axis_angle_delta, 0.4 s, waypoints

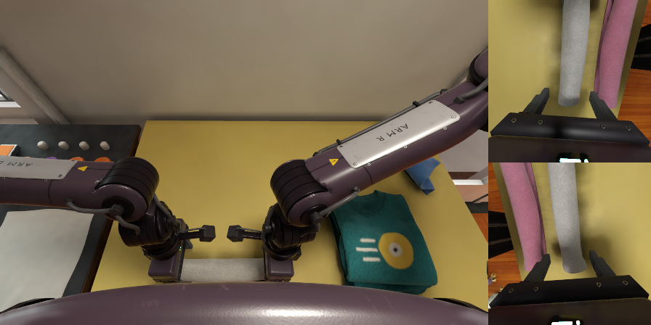R 228 -54 839, -13 10 -99, 99 0 -13, 76. L 228 138 838, -13 -10 -99, -99 0 13, 79. Base. Head 0 56. Camera 125 1 1416, 56 0 -83, 0 -100 0

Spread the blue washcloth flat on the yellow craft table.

right position: 5.0 -1.5 4.6; rotation: -0.03 1.00 0.02 1.6; gripper: 6.0
left position: 4.9 0.8 4.6; rotation: -0.13 0.99 -0.02 1.8; gripper: 6.0
base: 0.0 0.0 0.0
